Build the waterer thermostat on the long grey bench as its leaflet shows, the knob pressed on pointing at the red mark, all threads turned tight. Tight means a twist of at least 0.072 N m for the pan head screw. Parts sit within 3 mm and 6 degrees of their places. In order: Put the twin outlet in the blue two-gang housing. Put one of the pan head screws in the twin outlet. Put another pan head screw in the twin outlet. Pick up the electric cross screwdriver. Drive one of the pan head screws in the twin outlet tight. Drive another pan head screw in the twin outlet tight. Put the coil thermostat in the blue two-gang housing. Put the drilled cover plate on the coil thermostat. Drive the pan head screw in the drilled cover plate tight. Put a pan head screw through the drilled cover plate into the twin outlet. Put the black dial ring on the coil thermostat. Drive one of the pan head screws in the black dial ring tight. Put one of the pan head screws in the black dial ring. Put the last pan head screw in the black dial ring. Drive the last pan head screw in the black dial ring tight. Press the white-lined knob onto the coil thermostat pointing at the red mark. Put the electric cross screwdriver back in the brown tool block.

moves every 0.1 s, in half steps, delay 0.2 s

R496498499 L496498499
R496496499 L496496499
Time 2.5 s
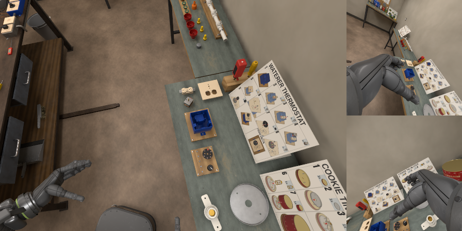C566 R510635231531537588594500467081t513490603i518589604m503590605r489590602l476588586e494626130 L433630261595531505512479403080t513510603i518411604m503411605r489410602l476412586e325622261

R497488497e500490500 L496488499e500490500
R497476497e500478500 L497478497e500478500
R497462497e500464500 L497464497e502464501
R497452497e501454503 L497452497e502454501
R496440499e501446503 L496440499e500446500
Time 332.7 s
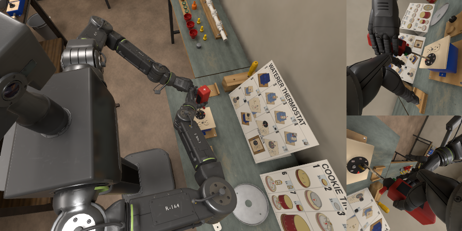C566 R526682351581541542447522582037t516511604i517561606m502559607r490557602l476583588e522633247 L513695368543589515418532547080t513511603i520411604m505411605r492466556l482467550e417633408

hold
hold
hold
hold
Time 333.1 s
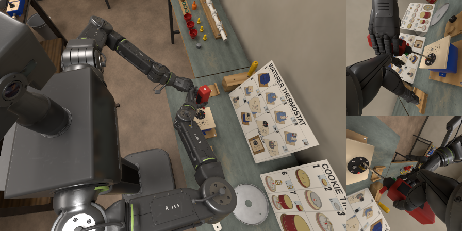C566 R526683351581541541447522582037t515511604i517561606m502559607r490557602l476583588e522633247 L513695368543589515418532547080t513511603i520411604m505411605r492466556l482467550e417633408

hold
hold
R499496497500494500500
R499492496500488500500
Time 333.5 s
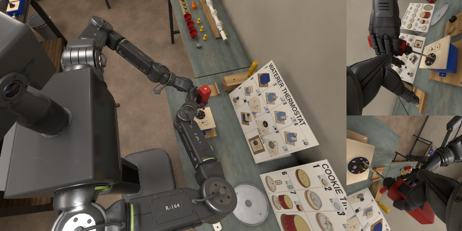C566 R526683351581541541447522582037t515511604i517561606m502559607r490557602l476583588e522633247 L513695368543589515418532547080t513511603i520411604m505411605r492466556l482467550e417633408

R499486496502484501500
R499484496503482499500
R497482495503482499500
R497482495501482498500
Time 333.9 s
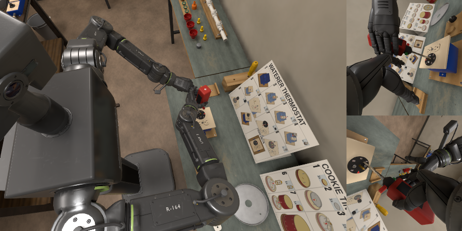C566 R526682351578541546442522579036t518511604i517562606m503559607r490556602l476583588e523631246 L513695368543589514418532547080t513511603i520411604m505411605r492466556l482467550e417633408

hold
R499492497500492500500
R499496497
hold
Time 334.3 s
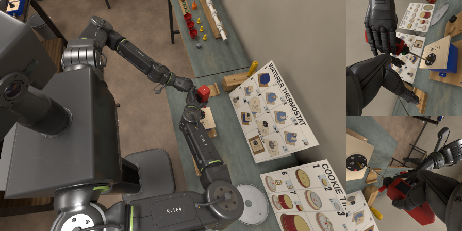C566 R526680351574541553436522573036t519512604i517562606m503559607r490556602l476583588e524628244 L513695368543589515418532547080t513511603i520411604m505411605r492466556l482467550e417633408

hold
hold
R497492497
R497488497
R497480497
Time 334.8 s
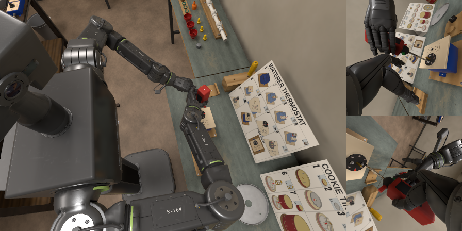C566 R526680351574541554435522573036t519512604i517562606m503559607r490556602l476583588e524627244 L513695368543589515418532547080t513511603i520411604m505411605r492466556l482467550e417633408

R499476497
R499474497
R499474497
R497478497
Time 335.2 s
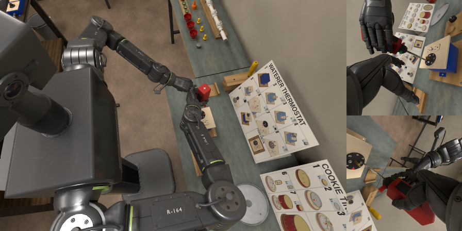C566 R526677351574541554435522573036t519512604i517562606m503559607r490556602l476583588e525625244 L513695368543589515418532547080t513511603i520411604m505411605r492466556l482467550e417633408

R499484497
hold
hold
R497496497
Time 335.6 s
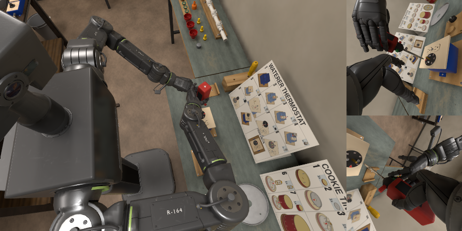C566 R526674351574541554435522573036t519512604i517562606m503559607r490556602l476583588e525623244 L513695368543589515418532547080t513511603i520411604m505411605r492466556l482467550e417633408

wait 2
R497498497501504498500
R497502497501508498500
R496506499501516496500
R496510499501524496500
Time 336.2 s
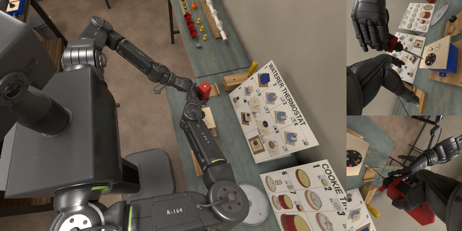C566 R526674351574540553436522573036t519512604i517562606m503559607r490556602l476583588e526622244 L513695368543589515418532547080t513511603i520411604m505411605r492466556l482467550e417633408

R496514499502524494500
R494516498501518496500
R497514497
R497510497
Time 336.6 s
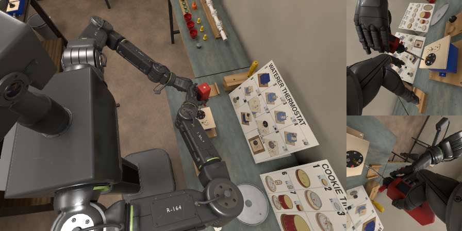C566 R526676352581539545445523580036t519512604i517562606m503559607r490556602l476583588e524627246 L513695368543589515418532547080t513511603i520411604m505411605r492466556l482467550e417633408

hold
hold
hold
hold
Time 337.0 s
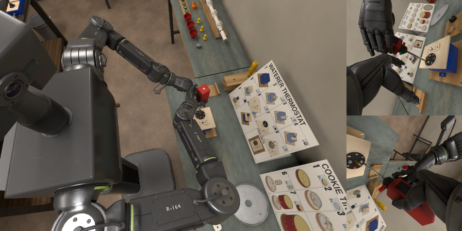C566 R526678351582538542447523582036t519512604i517562606m503559607r490556602l476583588e523630247 L513695368543589515418532547080t513511603i520411604m505411605r492466556l482467550e417633408

hold
R497502497
R497508495501502498500
R497510495
R497508497
R497506497
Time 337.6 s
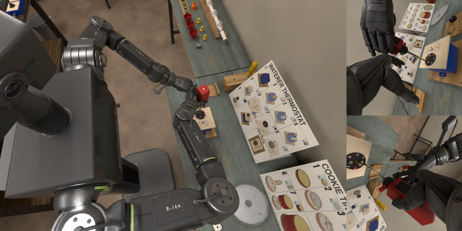C566 R526679351583538542448523582036t519512604i517562606m503559607r490556602l476583588e522631247 L513695368543589515418532547080t513511603i520411604m505411605r492466556l482467550e417633408

R497506497
R499506497
R499506497
R499506497e499500504
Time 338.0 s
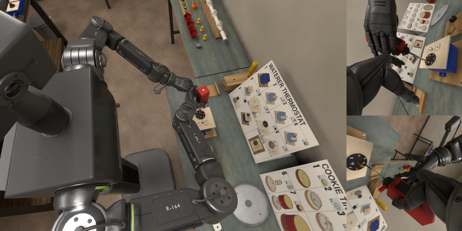C566 R526680351583537542448523582036t519512604i517562606m503559607r490556602l476583588e522632247 L513695368543589515418532547080t513511603i520411604m505411605r492466556l482467550e417633408

R497508497e499500504
R497508497
R499510497
R499510496
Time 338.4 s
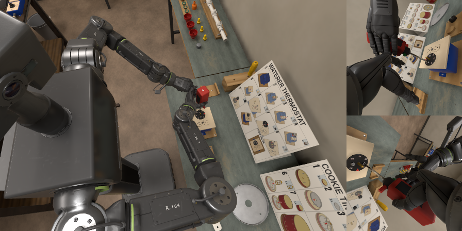C566 R526681351583537542448523582036t518512604i517562606m502559607r490556602l476583588e522633247 L513695368543589515418532547080t513511603i520411604m505411605r492466556l482467550e417633408

R499510496
R499510496
R499510496499500502500
hold
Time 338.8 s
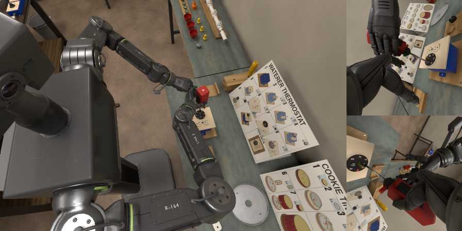C566 R526682352583537542448523582036t517512604i517562606m502559607r490556602l476583588e521633247 L513695368543589515418532547080t513511603i520411604m505411605r492466556l482467550e417633408

hold
hold
hold
R500510494
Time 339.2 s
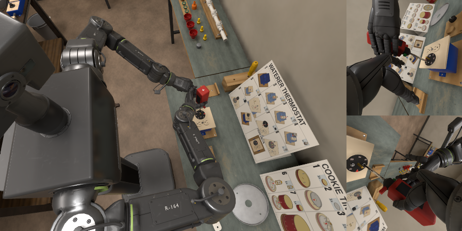C566 R526682352583537543447523582037t516511604i517561606m502559607r490556602l476583588e521634247 L513695368543589515418532547080t513511603i520411604m505411605r492466556l482467550e417633408

R500512494
hold
hold
hold
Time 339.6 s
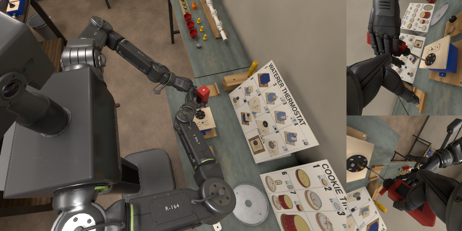C566 R526682352582537544446522581038t515510604i517561606m502559606r490556601l476583588e521634247 L513695368543589515418532547080t513511603i520411604m505411605r492466556l482467550e417633408

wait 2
R500506494498500499500t503527494
R501502492498496499500
R501498492498490499500
R501494492498488499500
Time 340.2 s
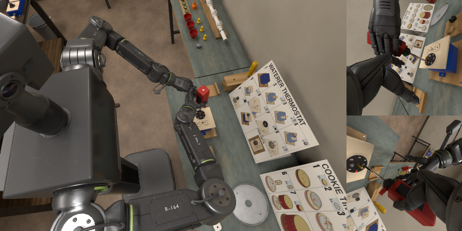C566 R526682352581537546444522580037t515510604i517561606m502559606r490556601l476583588e521633246 L513695368543589515418532547080t513511603i520411604m505411605r492466556l482467550e417633408

R501492492498486499500
R501490492498486499500
R500490494498490499500
L497498497
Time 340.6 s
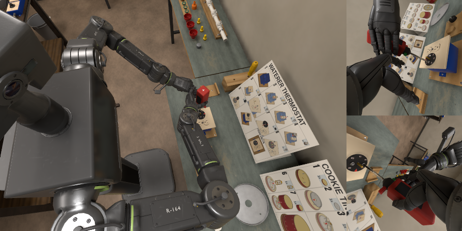C566 R526682351577537552438522575037t517511604i517562606m502559607r490557602l476583588e523631245 L513695368543589514418532547080t513511603i520411604m505411605r492466556l482467550e417633408

hold
Rt498525494
Ri500489498m501491498
hold
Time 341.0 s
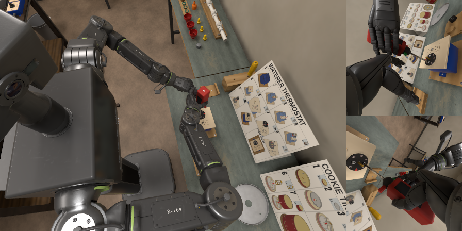C566 R526681351575538555435523573037t519512604i518562606m503559607r490556602l476583588e524629244 L513695368543589515418532547080t513511603i520411604m505411605r492466556l482467550e417633408

R497494497500498500500
R497494495500492500500
R497494495500488500500
R497492495500484500500
R497492495500482500500
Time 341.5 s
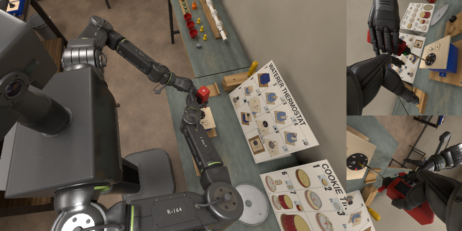C566 R526681351573538557433523571037t520512604i518562607m504559607r490556602l476583588e524628244 L513695368543589515418532547080t513511603i520411604m505411605r492466556l482467550e417633408

R496494492500482500500
R498498493500484500500
hold
hold
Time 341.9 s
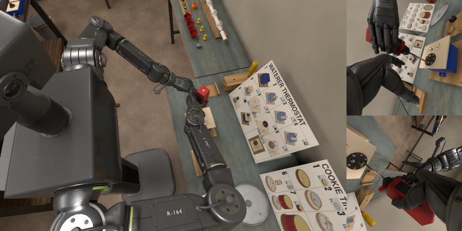C566 R525680351568538563427523564036t520512604i518562607m503559607r490556602l476583588e525626243 L513695368543589515418532547080t513511603i520411604m505411605r492466556l482467550e417633408

hold
hold
R497490497
R496482499
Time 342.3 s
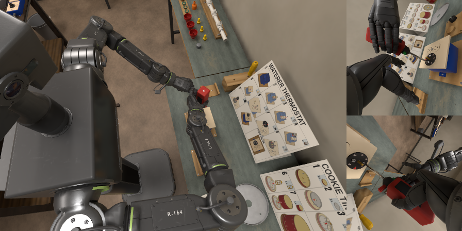C566 R526680351566538565425523562036t520512604i518562607m503559607r490556602l476583588e525625242 L513695368543589515418532547080t513511603i520411604m505411605r492466556l482467550e417633408

R497472497
R499464496
R502460486
R505462470502500501500
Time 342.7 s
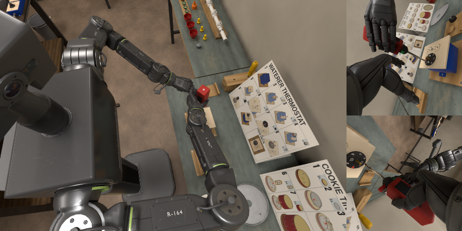C566 R525678351566538565425523562036t520512604i518562607m503559607r490556602l476583588e525623242 L513695368543589515418532547080t513511603i520411604m505411605r492466556l482467550e417633408

R519472435506502502500
R529480398508502502500
R537488371510502503500
R541490358511502504500
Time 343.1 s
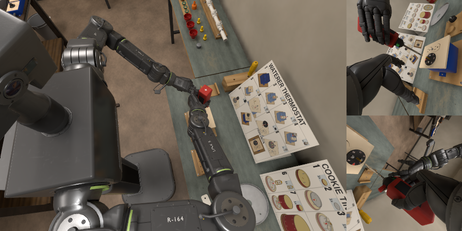C566 R527673346566537566425522563036t520512604i518562607m503559607r490556602l476583588e527619238 L513695368543589514418532547080t513511603i520411604m505411605r492466556l482467550e417633408

R542492356511502504500
R542492356512502502500
R542494356510502501500
R542494356510502501500
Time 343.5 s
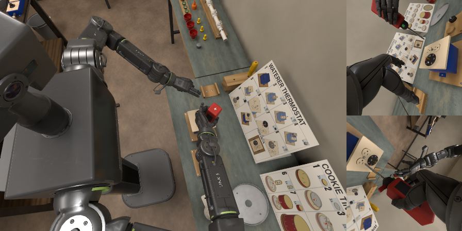C566 R534671324566535567425516565036t520512604i518562607m503559607r490556602l476583588e523621215 L513695368543589514418532547080t513511603i520411604m505411605r492466556l482467550e417633408

R543494354510502503500
R543494354510502503500
R544494355510502503500
R544494355510502503500
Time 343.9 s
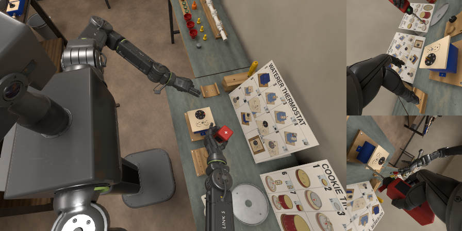C566 R541670301566532568426511566036t520512604i518562607m503559607r490556602l476583588e513622193 L513695368543589514418532547080t513511603i520411604m505411605r492466556l482467550e417633408

R542494356511502504500
R542494356511502504500
R541494364510502503500
R539492372508502502500
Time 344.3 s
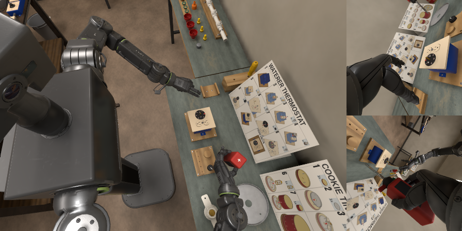C566 R547669281566530569426507567036t520512604i518562607m503559607r490556602l476583588e500621179 L513695368543589515418532547080t513511603i520411604m505411605r492466556l482467550e417633408

R533492391508502502500
R527494410506502502500
R519496435506502502500
R512498457
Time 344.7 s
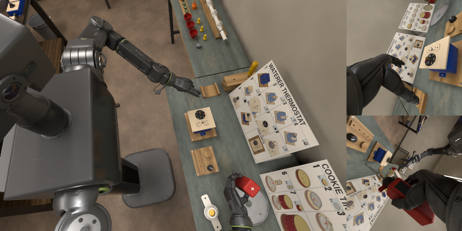C566 R554668259566527570427502568036t520512604i518562607m503559607r490556602l476583588e492619172 L513695367543589515418532547080t513511603i520411604m505411605r492466556l482467550e417633408

R505498477
hold
hold
hold
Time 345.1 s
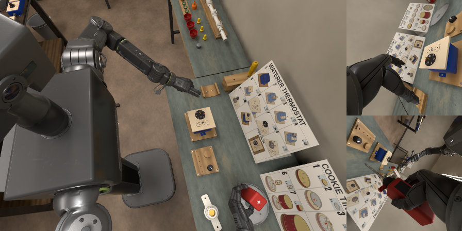C566 R556668252566526571427500568036t520512604i518562607m503559607r490556602l476583588e490619171 L513695367543589515418532547080t513511603i520411604m505411605r492466556l482467550e417633408

hold
hold
hold
R495498503
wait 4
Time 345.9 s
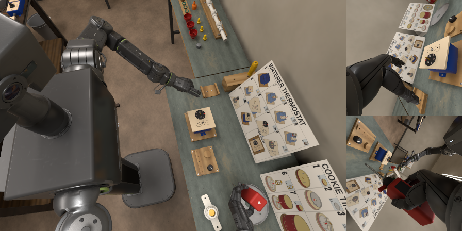C566 R556668252566526570427500568036t520512604i518562607m503559607r490556602l476583588e490619171 L513695367543589515418532547080t513511603i520411604m505411605r492466556l482467550e417633408

L502500488502504501500t500489501i500505501m500505500
L505500472501512503500t500484501i500511501m500511500
L513502445503522505500t500484501i500512501m500512500
L519502420502532507500t500487500i500511500m500512500
L525504401501540509500t500494500i500510500m500512500
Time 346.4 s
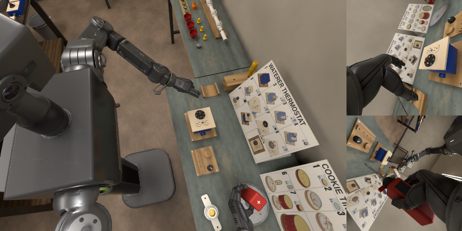C566 R556668252566526570427500568036t520512604i518562607m503559607r490556602l476583588e490619171 L513695367543589515418532548079t513505604i520414605m505413605r492466556l482467550e418634408

L528504392503546509500t500496500i500499500m500501500
L530504386503550511500t500491500i500502500m500503500r500500498l500500499
L531504384503550511500t500498500i500503500m500504500r499500500l500500501
L532504382503550511500i500502499m500505500
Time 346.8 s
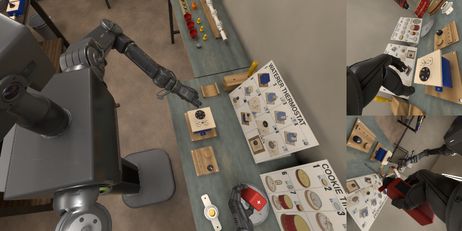C566 R556668252566526570427500569036t520512604i518562607m503559607r490556602l476583588e490619171 L517696352541591508428527564049t513491604i520429606m505429605r492466556l482467550e428637408

L532506382503550511500i500503500r500500501e629504472
L532514382504548514500i500502500m500501500
L531524384505546518500
L531536384508544521500
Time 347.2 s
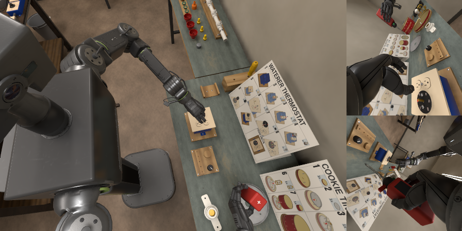C566 R556668252566526570427500569036t520512604i518562607m503559607r490556602l476583588e490619171 L523698333537593499446522581045t513488604i520430605m505432605r491466555l482467550e446640404

L530544386509544524500
L530548386511544525500
L532550386511542525500
L532550386512542523500
